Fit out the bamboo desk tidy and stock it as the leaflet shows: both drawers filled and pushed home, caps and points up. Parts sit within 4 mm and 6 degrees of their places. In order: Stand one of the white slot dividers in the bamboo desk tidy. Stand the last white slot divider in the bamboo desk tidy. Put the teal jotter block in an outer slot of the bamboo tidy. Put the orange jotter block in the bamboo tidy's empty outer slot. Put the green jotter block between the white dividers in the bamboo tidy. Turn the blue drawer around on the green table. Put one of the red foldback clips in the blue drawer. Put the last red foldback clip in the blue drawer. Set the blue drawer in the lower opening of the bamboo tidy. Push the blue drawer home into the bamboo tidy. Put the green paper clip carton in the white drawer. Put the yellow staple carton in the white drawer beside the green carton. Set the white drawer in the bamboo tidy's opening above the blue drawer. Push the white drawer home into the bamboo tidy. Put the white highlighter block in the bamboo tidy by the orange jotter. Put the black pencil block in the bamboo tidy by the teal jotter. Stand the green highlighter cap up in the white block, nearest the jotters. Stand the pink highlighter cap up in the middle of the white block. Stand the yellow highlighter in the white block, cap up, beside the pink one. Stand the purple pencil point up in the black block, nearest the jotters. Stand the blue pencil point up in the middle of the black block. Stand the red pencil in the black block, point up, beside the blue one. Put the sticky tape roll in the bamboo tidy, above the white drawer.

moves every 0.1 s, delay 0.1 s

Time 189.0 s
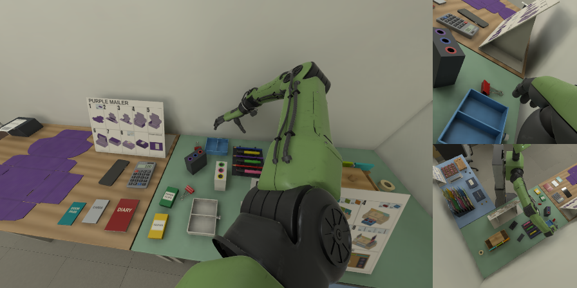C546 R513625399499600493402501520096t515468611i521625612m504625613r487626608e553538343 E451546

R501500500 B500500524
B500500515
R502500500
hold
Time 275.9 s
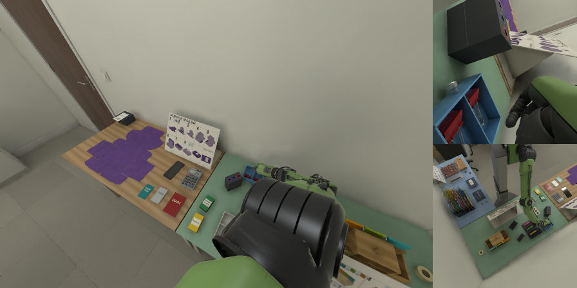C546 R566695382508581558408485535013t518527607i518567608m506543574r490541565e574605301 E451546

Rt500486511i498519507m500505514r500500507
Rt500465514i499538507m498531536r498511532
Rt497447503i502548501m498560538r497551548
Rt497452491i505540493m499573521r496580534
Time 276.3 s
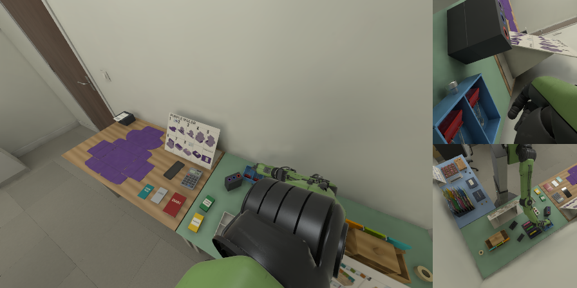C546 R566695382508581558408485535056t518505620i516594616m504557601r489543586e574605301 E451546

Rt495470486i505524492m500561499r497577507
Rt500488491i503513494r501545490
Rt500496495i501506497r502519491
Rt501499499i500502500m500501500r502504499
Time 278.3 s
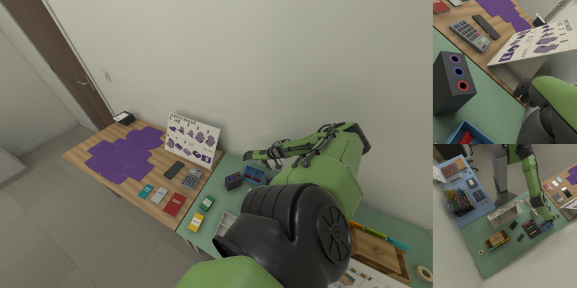C546 R556672378508599511411502545096t515469611i521625611m504626612r488626609e583567321 E451546

R500523501e501522499
R500527501e502526496
R500528500e502526496
R499525501e501523498
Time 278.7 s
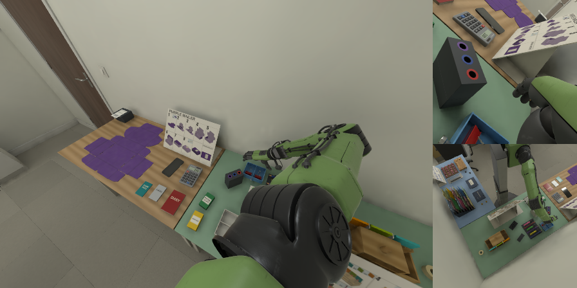C546 R556673378508599512411502546096t515469611i521625611m504626612r488626609e583567320 E451546

R499524502e500522500
R499524502e500522500
R499522502e499520501
R499517502e498517504
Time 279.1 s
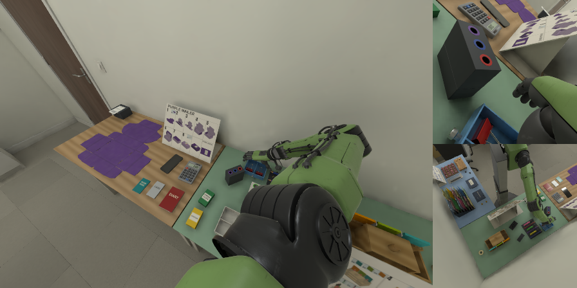C546 R556673378508599512411502546096t515469611i521625611m504626612r488626609e583567319 E451546

R500509501e498509503
hold
hold
hold
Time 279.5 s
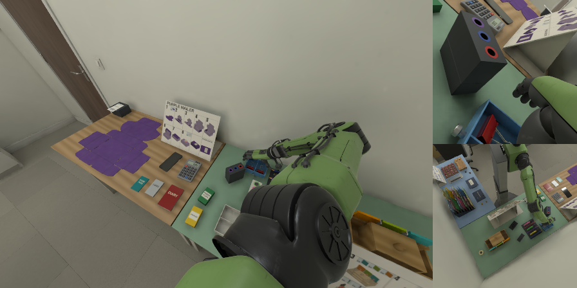C546 R556672378508599511411502545096t515469611i521625611m504626612r488626609e582567320 E451546

hold
hold
R500504500e500504500
R500511500e500511500
R500518500e500518500
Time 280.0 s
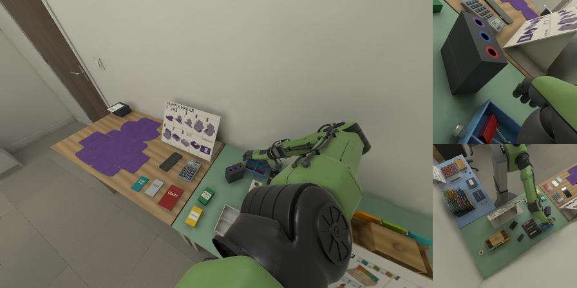C546 R556672378508599511411502545096t515469611i521625611m504626612r488626609e582567320 E451546

R500522500e500522499
R500521500e500521500
R499514501e500514500
R499505500
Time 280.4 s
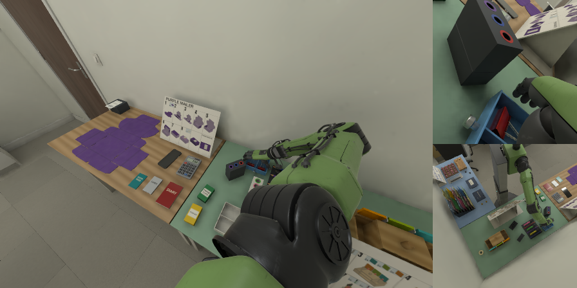C546 R556672378508599511411502545096t515469611i521625611m504626612r488626609e582567320 E451546

hold
hold
hold
hold
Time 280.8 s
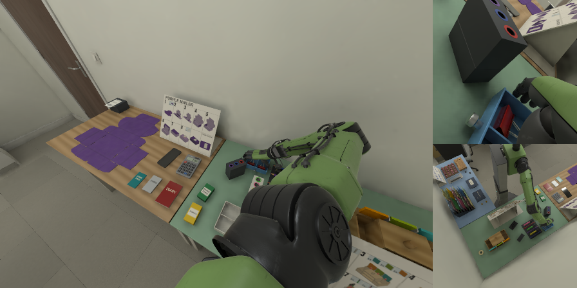C546 R556672378508599511411502545096t515468611i521625611m504626612r488626609e582567321 E451546

R500500500t500504503i500495504m500496504r500496504
hold
Rt500502502i500495504m500495504r500495504
Rt500498498i500494504m500494504r500494504
Ri500494504m500494504r500494504
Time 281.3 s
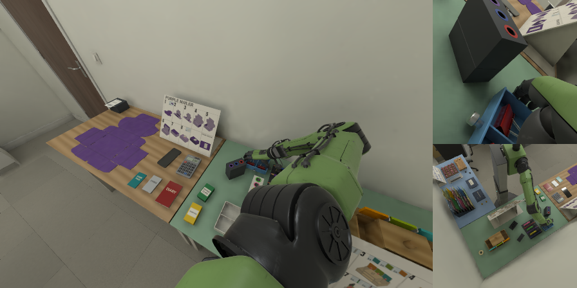C546 R556672378508599511411502545096t515470613i521620615m504622616r488622613e582567321 E451546

Ri500499500m500495503r500495504
Rm500495503r500495503
Rt500499500m500495503r500494503
Rt500501500i500500501m500500499r500497502
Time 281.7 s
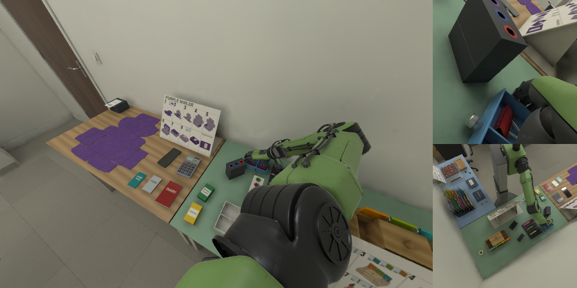C546 R556672378508599511411502545096t515468610i521618616m504616620r488615617e582567321 E451546

Rt500508505i500495503m500499500r500499500
Rt500516509i500490504m500497500r500498501
Ri500490503m500495501r500496501
Rt500509504i500492503m500494501
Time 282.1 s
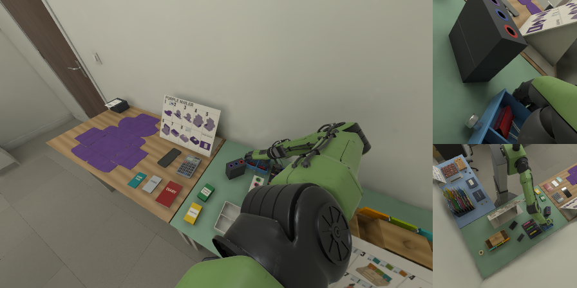C546 R556672378508599511411502545096t516472614i521616617m504615620r488615618e582567321 E451546

Rt499507503i500490504m500492502r500492503
Rt498506502m500490502
Rt496506502i500487505
hold
